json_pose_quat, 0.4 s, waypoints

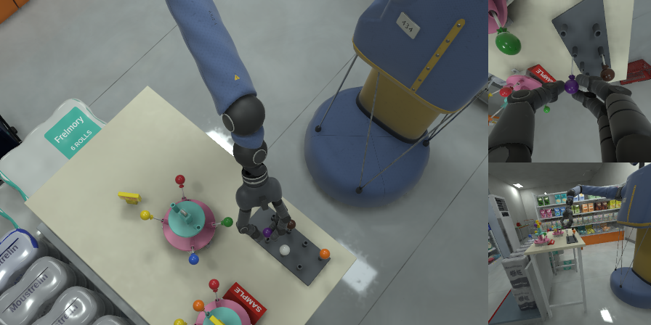R 776 7 983, 28 47 -83, -87 49 -2, 13, tips 0 -19 176, 15 20 178, -15 15 178. Base. Camera 1018 132 2260, -26 -21 -94, -66 75 1
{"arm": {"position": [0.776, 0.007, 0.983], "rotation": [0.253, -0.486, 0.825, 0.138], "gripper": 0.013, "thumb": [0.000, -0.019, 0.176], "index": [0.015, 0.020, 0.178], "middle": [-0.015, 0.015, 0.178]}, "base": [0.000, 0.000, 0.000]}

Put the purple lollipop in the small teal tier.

{"arm": {"position": [0.818, -0.032, 1.037], "rotation": [0.234, -0.446, 0.863, 0.045], "gripper": 0.000, "thumb": [0.000, 0.006, 0.164], "index": [0.015, -0.002, 0.169], "middle": [-0.015, -0.003, 0.170]}}
